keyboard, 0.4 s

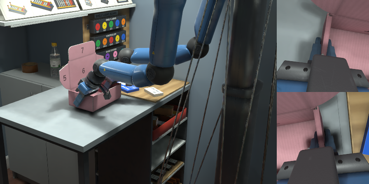R -147 584 1674, -45 83 31, 51 -4 86, 14. L -254 583 1493, -51 81 30, 52 1 85, 14. Base. Camera 627, 1 33 94, 100 -2 0

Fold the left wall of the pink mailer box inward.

R> f15 k1 q1 j1 x4 L> a1 f14 s1 x4
